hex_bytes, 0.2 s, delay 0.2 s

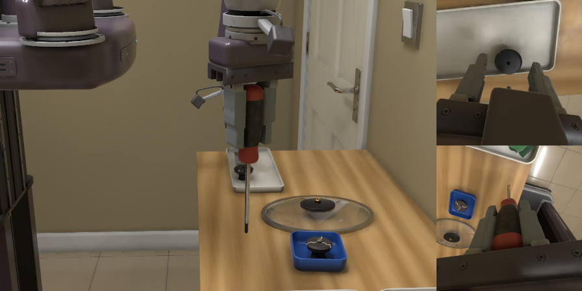R 39 215 711, -1 100 0, -88 0 -48, 30. L 59 413 1223, 14 99 -3, -22 0 -97, 60. Base. Camera 476, 0 31 95, 100 0 0

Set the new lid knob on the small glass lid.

800800800800800800FFF7F280387E8008008005D7800800800
